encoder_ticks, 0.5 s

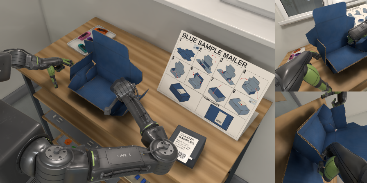R joints 68 43 -76 106 56 -50 -18, 540 -99 34, 48 -13 -87, 27 96 0, 0, tips 17 35 106, 20 50 106, 6 45 62, -10 43 56, -22 42 51. L joints 85 72 -100 126 44 -31 72, 462 175 74, 14 -43 -89, -95 18 -24, 96, tips 16 12 123, 23 -106 124, 6 -106 125, -10 -40 66, -21 -39 59. Torso joints 330. Base. Camera -162 -612 999, 57 37 -73, 54 -84 0
2820,2541,1186,3254,2687,1481,1839,0,17,35,106,20,50,106,6,45,62,-10,43,56,-22,42,51,3019,2864,914,3478,2554,1694,2869,96,16,12,123,23,-106,124,6,-106,125,-10,-40,66,-21,-39,59,330,0,0,2048

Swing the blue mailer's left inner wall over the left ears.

2816,2540,1183,3251,2682,1481,1841,0,22,54,95,23,36,97,6,45,62,-10,43,56,-21,42,51,2929,2730,1011,3604,2263,1334,3128,96,15,12,123,24,-103,125,6,-106,125,-10,-40,66,-21,-39,59,329,0,0,2048
